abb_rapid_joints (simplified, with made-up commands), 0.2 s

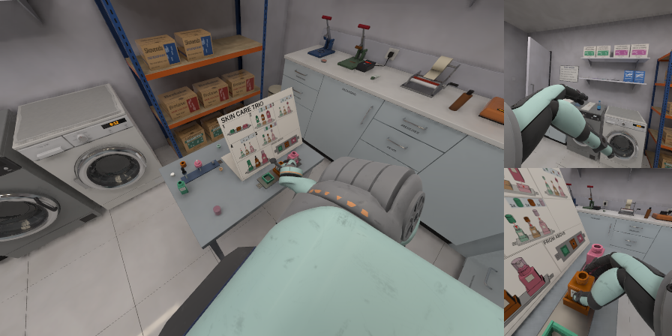R joints -29 28 7 117 4 -77 145, 264 -519 51, 61 -12 -78, -18 -98 1, 29, tips 13 19 104, 22 61 105, 3 61 105. L joints -45 55 69 130 118 -45 49, 283 453 471, 65 -61 -46, -76 -51 -40, 81, tips 13 10 103, 18 -89 104, 3 -89 105. Torso joints 408. Base. Head -49 51. Camera 43 -57 655, 41 -47 -78, -75 -66 1
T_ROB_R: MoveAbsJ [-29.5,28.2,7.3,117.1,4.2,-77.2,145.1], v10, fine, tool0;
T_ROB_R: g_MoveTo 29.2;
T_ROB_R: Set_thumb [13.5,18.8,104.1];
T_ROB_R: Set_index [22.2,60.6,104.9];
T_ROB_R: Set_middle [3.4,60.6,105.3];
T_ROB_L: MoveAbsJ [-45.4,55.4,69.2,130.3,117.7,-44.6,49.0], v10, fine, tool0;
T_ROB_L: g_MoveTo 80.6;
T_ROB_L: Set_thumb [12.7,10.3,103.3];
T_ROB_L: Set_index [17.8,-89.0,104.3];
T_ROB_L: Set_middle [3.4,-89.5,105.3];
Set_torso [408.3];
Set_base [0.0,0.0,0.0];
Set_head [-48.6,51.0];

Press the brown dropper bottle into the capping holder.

T_ROB_R: MoveAbsJ [-29.5,28.4,7.4,117.2,4.4,-77.3,145.0], v10, fine, tool0;
T_ROB_R: g_MoveTo 15.8;
T_ROB_R: Set_thumb [13.9,24.3,102.6];
T_ROB_R: Set_index [22.0,57.6,104.4];
T_ROB_R: Set_middle [4.0,58.2,104.4];
T_ROB_L: MoveAbsJ [-45.4,55.4,69.1,130.3,117.7,-44.6,48.9], v10, fine, tool0;
Set_base [-0.1,-0.1,0.0];
Set_head [-48.5,51.0];
